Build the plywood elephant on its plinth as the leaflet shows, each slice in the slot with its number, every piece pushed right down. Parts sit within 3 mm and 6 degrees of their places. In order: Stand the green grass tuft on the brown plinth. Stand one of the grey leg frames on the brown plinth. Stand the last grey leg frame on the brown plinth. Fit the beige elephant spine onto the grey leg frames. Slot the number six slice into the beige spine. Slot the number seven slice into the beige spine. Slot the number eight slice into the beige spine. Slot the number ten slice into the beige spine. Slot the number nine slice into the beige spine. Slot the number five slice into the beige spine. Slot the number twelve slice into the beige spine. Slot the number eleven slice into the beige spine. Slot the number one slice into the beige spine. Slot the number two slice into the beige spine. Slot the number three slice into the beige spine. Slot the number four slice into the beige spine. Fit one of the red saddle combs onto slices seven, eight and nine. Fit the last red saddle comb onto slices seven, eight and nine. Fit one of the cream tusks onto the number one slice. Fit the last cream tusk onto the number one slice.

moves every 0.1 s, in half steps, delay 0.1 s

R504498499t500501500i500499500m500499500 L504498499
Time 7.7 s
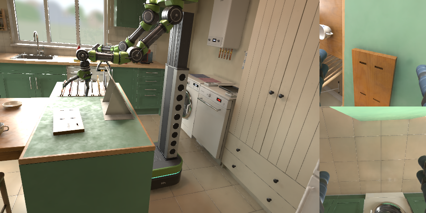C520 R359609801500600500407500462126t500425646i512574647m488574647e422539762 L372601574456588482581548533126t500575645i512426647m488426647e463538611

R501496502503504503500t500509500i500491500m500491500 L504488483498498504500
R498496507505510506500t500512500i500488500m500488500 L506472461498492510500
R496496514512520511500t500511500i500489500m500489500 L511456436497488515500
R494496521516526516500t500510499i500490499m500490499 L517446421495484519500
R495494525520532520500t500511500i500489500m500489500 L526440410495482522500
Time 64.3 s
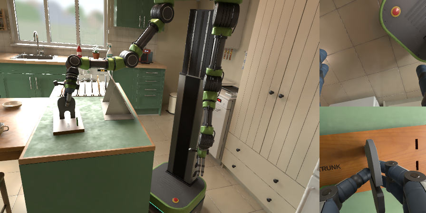C520 R378607522474596507460483590000t500491644i512508646m488508646e456543583 L585698525499600490511510599126t500575645i512426647m488426647e588563549

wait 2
Rt500516493i500485493m500485493
R503500503t500505498i500495498m500495498
Rt500499500i500501500m500501500
Rt500498500i500502500m500502500
R501500502t500497500i500503500m500503500
R500496503t500496500i500504500m500504500
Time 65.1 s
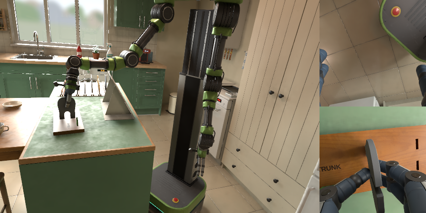C520 R379607522474596507460482590004t500488645i512510647m488510647e456543583 L585698525499600490511510599126t500575645i512426647m488426647e588563549

R501486502t500494500i500506500m500506500
R503472503t500496501
R503450503
R501426502
R500402503
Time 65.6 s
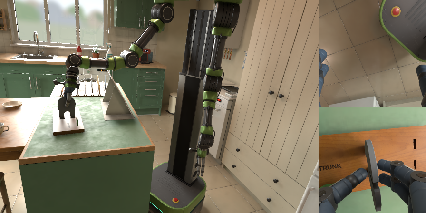C520 R379603522474596507460482590016t500483645i512516647m488516646e457544584 L585698525499600490511510599126t500575645i512426647m488426647e588563549

R496390511500504500500
R486404533500510500500
R474430559500518500500
R464462588500526500500
R456484610500534500500
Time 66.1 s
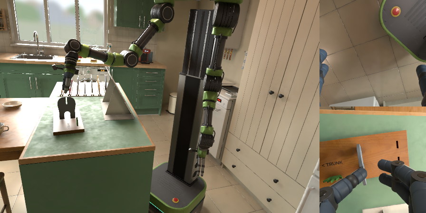C520 R376584528474596509466483592016t500483646i512516647m488516647e455544586 L585698525499600491511510599126t500575645i512426647m488426647e588563549

R455496627500538500500
R457500633500540500500
R465500636500540500500
R471498637500540500500
R478500639500540500500
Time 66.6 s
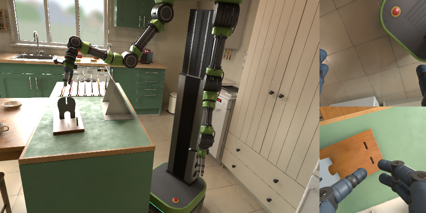C520 R367583554478596515492483598016t500483646i512516647m488516647e455547598 L585698525499600490511510599126t500575645i512426647m488426647e588563549

R484500639500540500500
R489500640500540500500
R495500640500538500500
R500500641500538500500
R506500641500540500500
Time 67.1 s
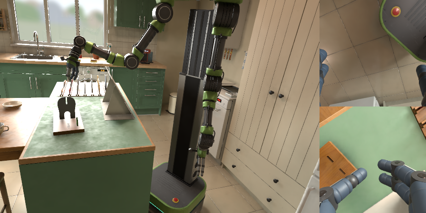C520 R364583584483597519521484597016t500483646i512516647m488516647e458551608 L585698525499600490511510599126t500575645i512426647m488426647e588563549

R512500639501540502500
R516500638501540502500
R521500637501540502500
R525500638500540500500
R529500637500540500500
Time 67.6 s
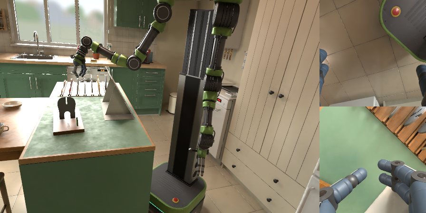C520 R366584614489597523548485586016t500483646i512516647m488516647e463554617 L585698525499600490511510599126t500575645i512426647m488426647e588563549

R533500636500538500500
R538500635501538502500
R542500634501538502500
R545500635501540502500
R547500633500540500500
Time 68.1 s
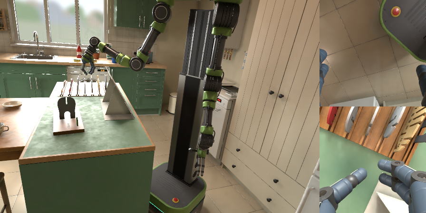C520 R373584643496597525570485570016t500483646i512516647m488516647e469556625 L585698525499600490511510599126t500575645i512426647m488426647e588563549

R550498631500540500500
R552500631500540500500
R555500628501540502500
R557502627501538502500
R555508616501534502500
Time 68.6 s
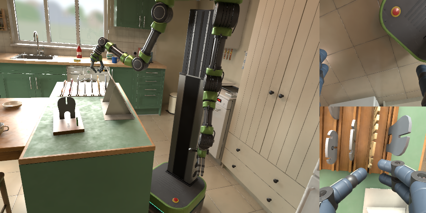C520 R384585670502597524588486546016t500483646i512516647m488516647e473557632 L585698525499600490511510599126t500575645i512426647m488426647e588563549

R548518598500530500500
R537530569500522500500
R523536540502514499500
R513528518
hold
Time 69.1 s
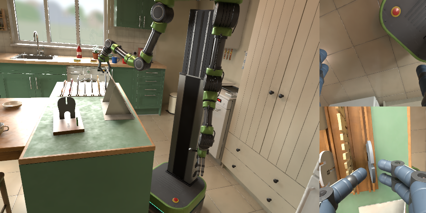C520 R392590687507597523594486530016t500483646i512516647m488516647e475557635 L585698525499600490511510599126t500575645i512426647m488426647e588563549

R503502500501500502500
R502500499
hold
hold
R503500497
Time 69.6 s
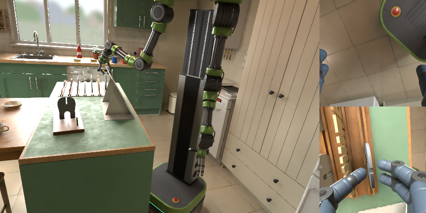C520 R392591688507597524595486529016t500483646i512516647m488516647e476557635 L585698525499600490511510599126t500575645i512426647m488426647e588563549

R502504496
R503522495
R502542496
R503562497
R502572499
R503568500
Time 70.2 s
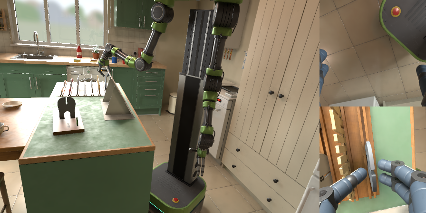C520 R392599687507597524595486529016t500483646i512516647m488516647e477558634 L585698525499600490511510599126t500575645i512426647m488426647e588563549

R503556500
R503532500500500503500
hold
R503502500
hold
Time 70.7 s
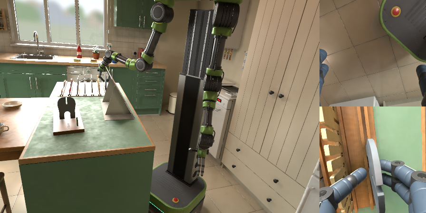C520 R392608687506597524595487530016t500483646i512516647m488516647e478558633 L585698525499600490511510599126t500575645i512426647m488426647e588563549

hold
hold
Rt500505500i500496500m500496500
Ri500495500m500495500
Rt500505500i500495500
Rt500505500i500495500m500495500
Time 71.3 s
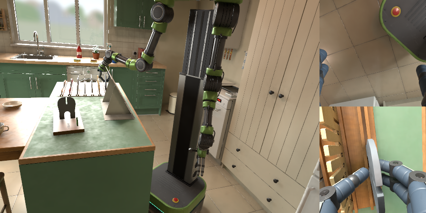C520 R392608687506597524595487529008t500487646i512512647m488512647e478558633 L585698525499600490511510599126t500575645i512426647m488426647e588563549

Rt500505500i500495500m500495500
Rt500505500i500495500m500495500
Rt500505498i500496499m500497499
Rt500514493i500489495m500490495
Rt500522487i500483491m500483491
Rt500524485i500480489m500481490
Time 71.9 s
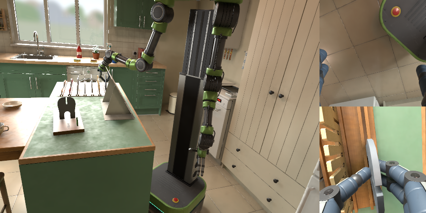C520 R392608687506597524595487529001t500491645i512509647m488509647e478558633 L585698525499600490511510599126t500575645i512426647m488426647e588563549

Rt500524486m500480490
R502492499t500523487i500480490
R502488499
R502480499
R502472499
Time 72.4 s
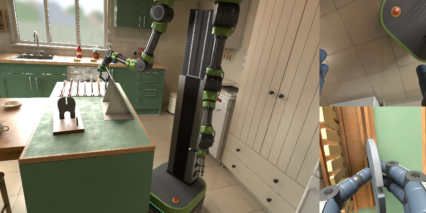C520 R392607687506597524595487529000t500492645i512509647m488509646e478558633 L585698525499600490511510599126t500575645i512426647m488426647e588563549

R502452493500498500500
R499432483500494500500
R495408463500486500500
R492396444500480500500
R489394428500474500500
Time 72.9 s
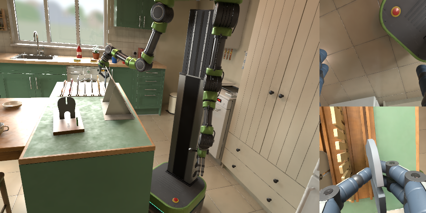C520 R391595683505597524593487534000t500492644i512509647m488509646e477558632 L585698525499600490511510599126t500575645i512426647m488426647e588563549

R487404419500472500500
R483426402499466498500
R480448386500460497500
R477464373500454497500
R476468369500452500500
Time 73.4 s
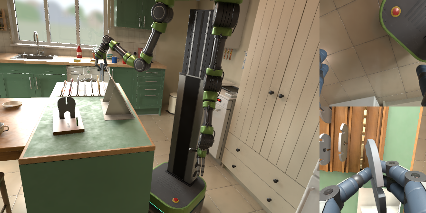C520 R387579664499597525582486555000t500492644i512509647m488509646e474558628 L585698525499600490511510599126t500575645i512426647m488426647e588563549

R476470369500452500500
R476468369497452500500
R476470369499452498500
R476474369499452498500
R478490367500452500500t500522488i500479489
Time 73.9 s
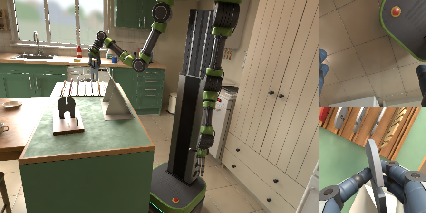C520 R381572636491597524558486580000t500492644i512509647m488509646e470557622 L585698525499600490511510599126t500575645i512426647m488426647e588563549

R479508369500452500500
R477526370498454501500
R479538372498454501500
R477544373498454501500
R480546373500454500500
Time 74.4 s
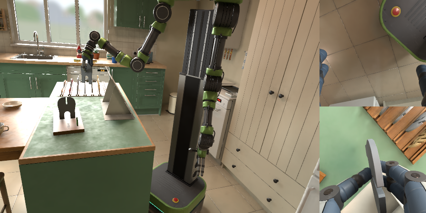C520 R375576608484597520527485595000t500492645i512509647m488509646e467556615 L585698525499600490511510599126t500575645i512426647m488426647e588563549

R477546373500454500500
R477546373500454500500
R477546373498454501500
R477546373498454501500
R478546375497454500500
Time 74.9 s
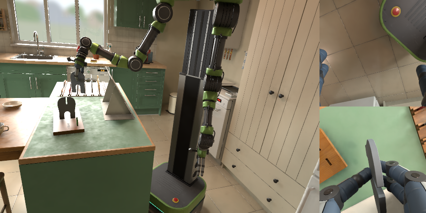C520 R370587581478597514494484599000t500492645i512509647m488509646e461553607 L585698525499600490511510599126t500575645i512426647m488426647e588563549

R478546375498454501500
R479546385498456501500
R483548399498462501500
R489548431498474501500
R496546461500486500500
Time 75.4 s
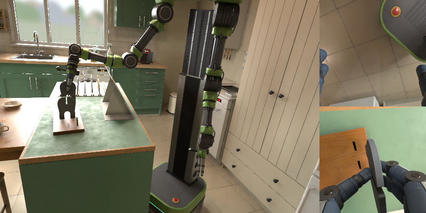C520 R364597556475597506464485592000t500492645i512509647m488509646e453546598 L585698525499600490511510599126t500575645i512426647m488426647e588563549

R500532484500494500500
Rt500521488m500479489
hold
R503498503498500501500
hold
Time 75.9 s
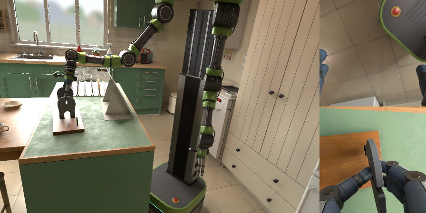C520 R364603552475597505460485590000t500492645i512509647m488509646e452545597 L585698525499600490511510599126t500575645i512426647m488426647e588563549

hold
hold
R504502499499500498500
R503506497497500497500
R503510497
R502512499
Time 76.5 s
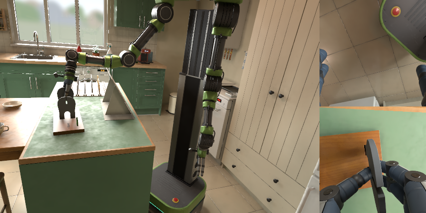C520 R364604552476597504460486591000t500492645i512509647m488509646e451545597 L585698525499600490511510599126t500575645i512426647m488426647e588563549

R504516499
R504514499501500502500
R506514498504500505500
R505512496505500503500
R505508496505500503500
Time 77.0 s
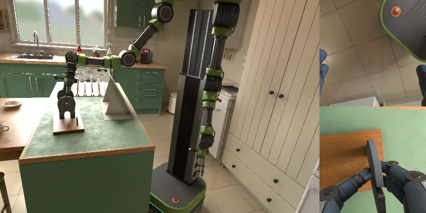C520 R364607552475597505460485590000t500492645i512509647m488509646e452545596 L585698525499600490511510599126t500575645i512426647m488426647e588563549

hold
hold
R503500500
hold
hold
Rt500511495i500489495m500489495
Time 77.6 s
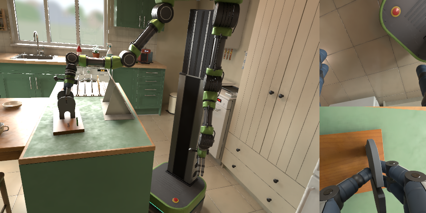C520 R364608551474596507460483590002t500490645i512509647m488510647e452545596 L585698525499600490511510599126t500575645i512426647m488426647e588563549

R503498500t500501500i500499500m500499500
Rt500499500i500501500m500501500
Rt500498500i500503500m500503500
Rt500497499i500504499m500504499
R501496502t500494500i500506500m500505500
R501486502t500494500i500505500
R501472502i500503500
R504450502
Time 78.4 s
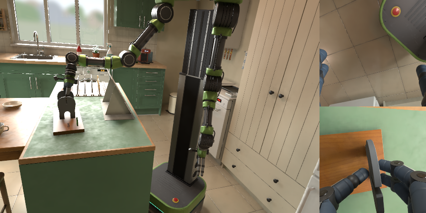C520 R364606551474596507460483590015t500484645i512516647m488515647e452545596 L585698525499600490511510599126t500575645i512426647m488426647e588563549

R503428500
R503402503
R496390508501498502500
R486402527506494508500
R475430547513490513500
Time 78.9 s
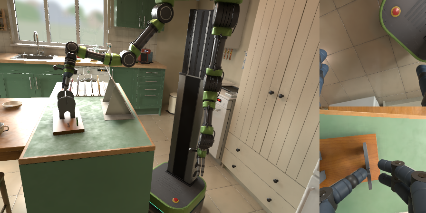C520 R364588553472596507459482590016t500483645i512516646m488515647e451544596 L585698525499600490511510599126t500575645i512426647m488426647e588563549

R464466575520482517500
R455490595525478521500
R453506612528474521500
R457512620531472521500
R461512624531470518500
